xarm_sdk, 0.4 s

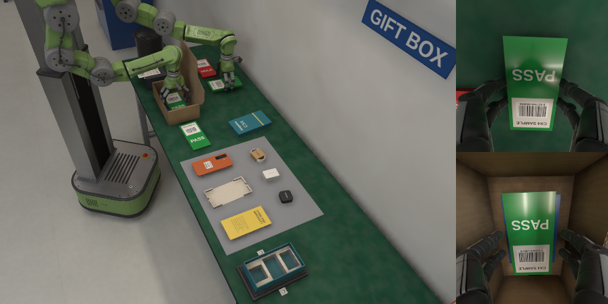R 411 17 44, 0 0 -100, -80 -60 0, 93, tips 18 -55 147, 18 55 147, -18 54 147, -18 -55 146. L 615 250 24, 0 0 -100, 55 -84 0, 81, tips 18 51 147, 18 -47 147, -18 -47 147, -18 50 147. Base. Camera 851 -1276 1133, -8 68 -73, 98 18 5
right.set_servo_cartesian([410.6, 16.7, 44.1, -180.0, 0.1, -53.4])
right.set_gripper_position(630)
right.move_thumb(18.4, -54.6, 146.9)
right.move_index(18.4, 54.8, 146.7)
right.move_middle(-18.4, 54.4, 146.7)
right.move_ring(-18.4, -54.9, 146.4)
left.set_servo_cartesian([615.0, 249.8, 24.3, -179.9, 0.2, 33.4])
left.set_gripper_position(549)
left.move_thumb(18.3, 50.5, 146.8)
left.move_index(18.4, -46.9, 146.7)
left.move_middle(-18.4, -47.2, 146.8)
left.move_ring(-18.4, 49.6, 146.6)
base.move(0.0, 0.0, 0.0)

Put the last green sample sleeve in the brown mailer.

right.set_servo_cartesian([415.6, 1.3, 117.5, -180.0, 0.8, -53.7])
right.set_gripper_position(671)
right.move_thumb(18.4, -58.1, 146.9)
right.move_index(18.4, 58.3, 146.7)
right.move_middle(-18.4, 58.4, 146.7)
right.move_ring(-18.4, -58.4, 146.4)
left.set_servo_cartesian([605.7, 273.8, 98.0, -179.8, 0.1, 35.0])
left.set_gripper_position(448)
left.move_thumb(18.3, 44.6, 147.2)
left.move_index(18.4, -31.9, 146.2)
left.move_middle(-18.4, -31.8, 146.3)
left.move_ring(-18.4, 30.3, 146.1)
base.move(0.1, -0.1, 0.0)
